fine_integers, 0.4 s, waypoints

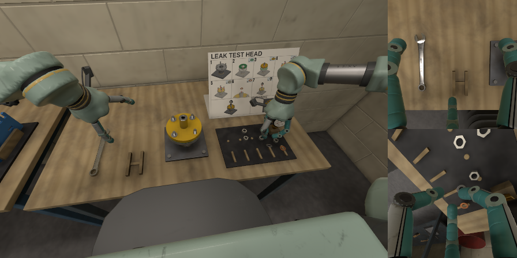R 410 -355 912, -21 4 -98, 39 -91 -12, 25, tips 0 -23 146, 17 10 146, -17 10 145. L 478 214 1030, 48 0 -88, 43 -87 23, 142, tips 0 82 147, 71 -41 147, -71 -41 147. Base. Head -8 52. Camera 101 -12 1392, 61 -9 -79, -14 -99 0
40952,-35541,91207,-29741,-6322,3025,2534,0,-2296,14585,1696,959,14555,-1702,965,14541,47828,21399,103011,28343,7431,7183,14210,0,8181,14683,7062,-4098,14656,-7106,-4092,14667,0,0,0,-1423,9001

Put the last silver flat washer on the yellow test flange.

40077,-37985,90036,-29118,-7447,3885,2872,0,-2226,14678,1924,1119,14728,-1912,1124,14714,47816,21411,102993,28347,7433,7185,14169,0,8156,14726,7050,-4089,14656,-7040,-4124,14640,7,15,-1,-1415,8999
